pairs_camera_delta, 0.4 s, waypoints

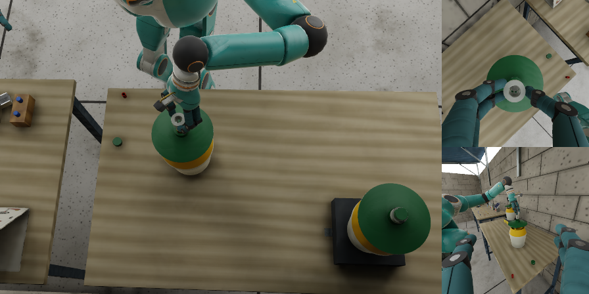R -489 -361 1126, 82 56 -14, -58 78 -26, 126, tips 0 -75 146, 12 74 147, -12 74 147. L -103 -69 1096, -18 49 85, -67 -70 26, 27, tips 0 22 145, 12 -22 146, -12 -22 146. Base. Camera 1318, -4 -32 -95

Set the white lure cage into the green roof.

R: position x=+1 y=+0 z=+0 | L: position x=-2 y=+1 z=+10 rotation rx=+0.5 ry=+1.3 rz=-0.5 grip=-14 thumb thumb_x=+0 thumb_y=-11 thumb_z=-4 index index_x=+0 index_y=+9 index_z=-3 middle middle_x=+0 middle_y=+10 middle_z=-3 | base forward=+0 left=+0 turn_left=+0.0
